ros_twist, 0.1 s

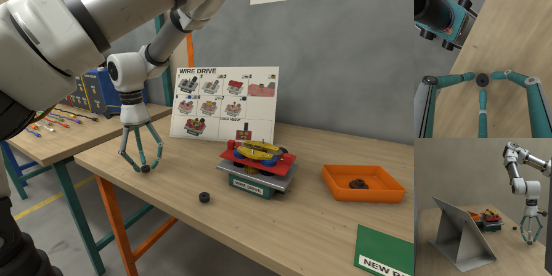R 367 -92 846, 0 0 -100, 100 -3 0, 37, tips 0 -25 199, 21 12 200, -21 12 199. Base. Camera -4 -593 1205, 74 52 -42, 55 -83 -5

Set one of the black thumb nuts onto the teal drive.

twist: {linear: {x: -0.001, y: -0.002, z: -0.023}, angular: {x: 0.00, y: 0.00, z: 0.00}}
gripper: {position: 0.031}
thumb: {thumb_x: 0.000, thumb_y: 0.025, thumb_z: 0.000}
index: {index_x: -0.026, index_y: -0.015, index_z: 0.000}
middle: {middle_x: 0.022, middle_y: -0.010, middle_z: 0.000}
cmd_vel: {linear: {x: 0.000, y: 0.000}, angular: {z: 0.00}}
